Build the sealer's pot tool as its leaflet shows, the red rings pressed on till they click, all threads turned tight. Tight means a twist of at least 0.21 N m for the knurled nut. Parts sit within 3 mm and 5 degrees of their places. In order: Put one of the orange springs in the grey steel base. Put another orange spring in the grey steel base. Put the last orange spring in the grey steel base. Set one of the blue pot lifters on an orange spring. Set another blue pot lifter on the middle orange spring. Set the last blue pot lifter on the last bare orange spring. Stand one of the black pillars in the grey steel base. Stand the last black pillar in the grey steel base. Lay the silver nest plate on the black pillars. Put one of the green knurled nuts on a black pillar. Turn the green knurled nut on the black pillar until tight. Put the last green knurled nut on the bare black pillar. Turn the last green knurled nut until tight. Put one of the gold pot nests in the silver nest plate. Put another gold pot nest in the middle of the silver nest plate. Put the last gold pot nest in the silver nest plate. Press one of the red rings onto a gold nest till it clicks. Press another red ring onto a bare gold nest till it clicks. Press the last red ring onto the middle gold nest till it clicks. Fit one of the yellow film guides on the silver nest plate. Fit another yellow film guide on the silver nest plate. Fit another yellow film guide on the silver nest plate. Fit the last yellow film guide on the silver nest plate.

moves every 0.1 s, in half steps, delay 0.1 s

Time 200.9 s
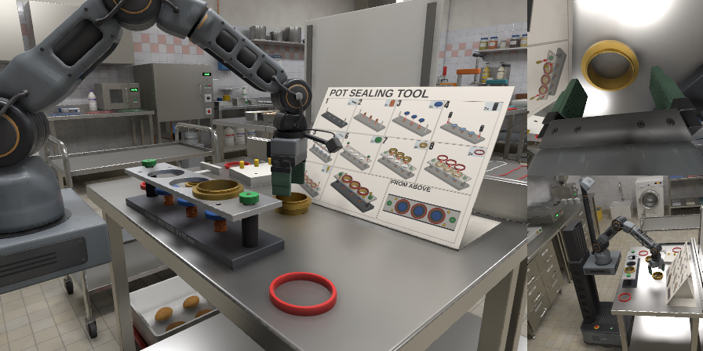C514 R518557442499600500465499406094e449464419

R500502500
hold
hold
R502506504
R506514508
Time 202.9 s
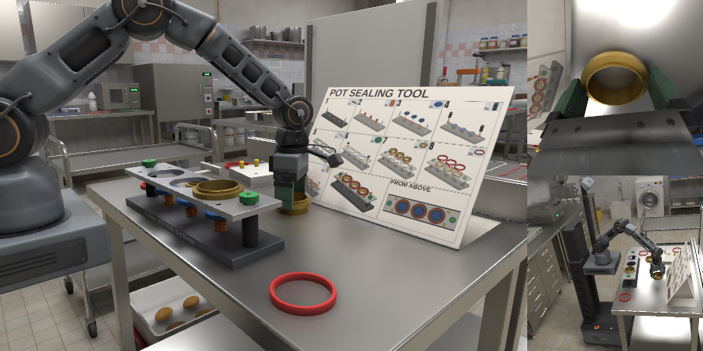C514 R519565443500600500465500406089e452468421

R498478499
R491462495
R477450490
R453444481
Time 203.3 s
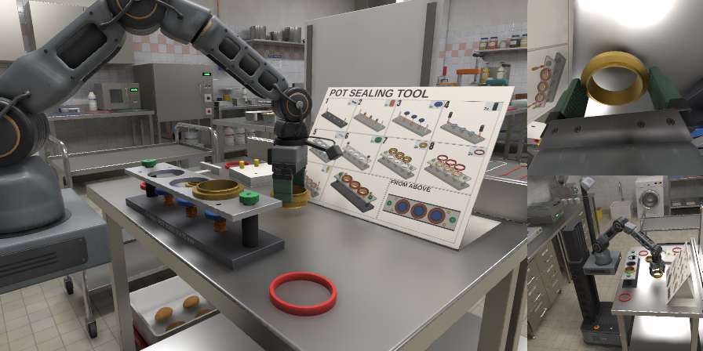C514 R516558442500600500465500406089e448463419

R436440473
R426440470
R421440469
R418446466
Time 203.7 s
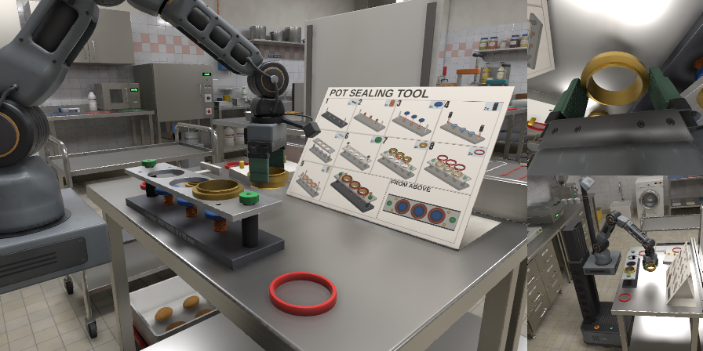C514 R504547437500600500465500406089e438454416

R415454463
R412466464
R410474464
R410488464
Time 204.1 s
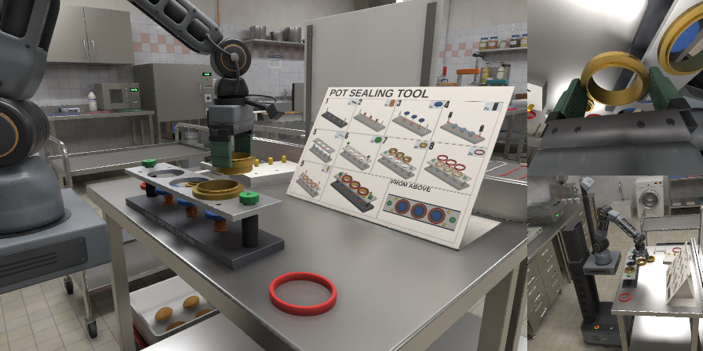C514 R486538429500600500465500406089e420444410

R414500465
R433510471
R453512481
R475508489
